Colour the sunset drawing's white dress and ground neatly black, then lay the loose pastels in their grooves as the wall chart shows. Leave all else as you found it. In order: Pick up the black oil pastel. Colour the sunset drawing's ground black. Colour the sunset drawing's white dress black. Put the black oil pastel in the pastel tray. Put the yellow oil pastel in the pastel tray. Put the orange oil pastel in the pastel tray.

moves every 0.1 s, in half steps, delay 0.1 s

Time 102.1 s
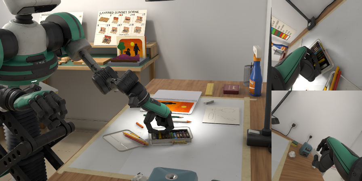C517 R448582451561569461558428463005t518532606i518562608m507543574r490540566l478539560e327597496 L514619513500599512400500501000t519465607i519446609m506455563r489457556l478458551e466588588

L500492500t500504500i500496500
L498476502t500504500i500493499m500501505r500500503l500500502
L497458504500504500500t499501500i499494499m500501506r500502506l501502505
L495452507500522502500m500500507r500501504l501503505
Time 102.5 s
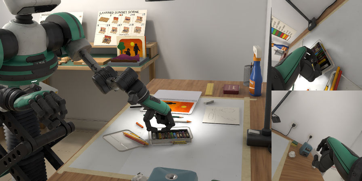C517 R448582451561569461558428463005t518532606i518562608m507543574r490540566l478539560e327597496 L513613513500599512400500504006t518469607i518439608m506456568r490458560l478459554e466588588

L492454511497542506500m500500506r500502506l501502505
L492462515497554508500m500500502l500500503e530504553
L492470515497558508500m500500502r501502503l500500502e547490566
L490478515499560508500m500500502r500500502l500500502e548484568
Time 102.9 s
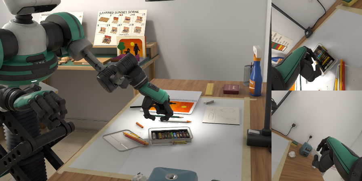C517 R448582451561569462558428463005t518532606i518562608m507543574r490540566l478539560e327597496 L511605516501599510409497542006t518468607i518438608m506456571r490460565l478460558e473588599

L487482516499560508500e533492562
L487484516497560508500m500500502l501500501
L488488514497560510500r500500501
L490492515497562508500m500500501
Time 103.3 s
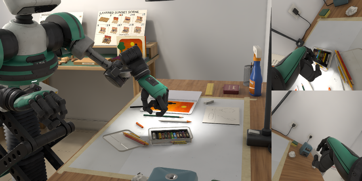C517 R448582451561569461558428463005t518532606i518562608m507543574r490540566l478539560e327597496 L509602519501600509437494577006t518468607i518438608m506457573r490460566l479460559e478587610

L490494515497562508500
L489496517497560508500
L489496517495560507500
L489500517495560505500
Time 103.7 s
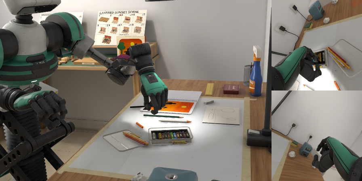C517 R448582451561569462558428463005t518532606i518562608m507543574r490540566l478539560e327597496 L506602522501600507472494596006t518468607i518438608m506457574r490460566l479460559e480586617

L490502515497560506500
L490504515497560506500
L490504515497560506500
L488506514497562504500
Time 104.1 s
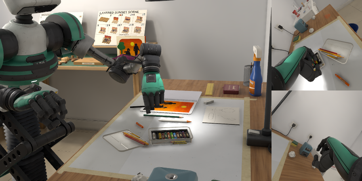C517 R448582451561569461558428463005t518532606i518562608m507543574r490540566l478539560e327597496 L504603525501600504516496599006t518468607i518438608m506457574r490460566l479460559e481585618

L488508514497562504500
L489512517497560504500
L490514515497560504500
L488518514497560504500
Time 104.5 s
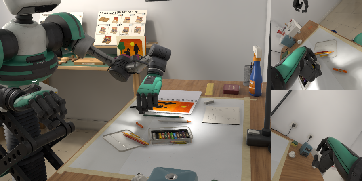C517 R448582451561569461558428463005t518532606i518562608m507543574r490540566l478539560e327597496 L502605528500600502558498582006t518468607i518438608m506457574r490460566l479460559e482583615

L488522512498560502500
L490526513498558502500
L492528511498554502500
L495524509500542500500
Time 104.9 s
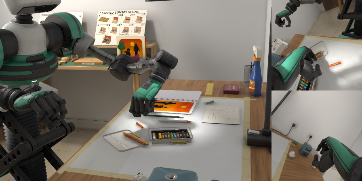C517 R448582451561569461558428463005t518532606i518562608m507543574r490540566l478539560e327597496 L500611531500600500586500551006t518468607i518438608m506457574r490460566l479460559e483580610

L495520505500528500500
L500512502500514500500
hold
hold
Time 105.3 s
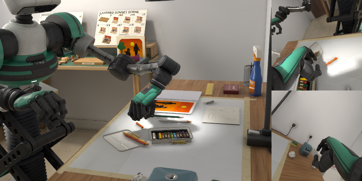C517 R448582451561569461558428463005t518532606i518562608m507543574r490540566l478539560e327597496 L500614531500600500592500539006t518468607i518438608m506457574r490460566l479460559e483579608

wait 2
L498506514500498500500t500502500i500499500
L496516528500496500500
L494524538500496500500
L492528539500496500500
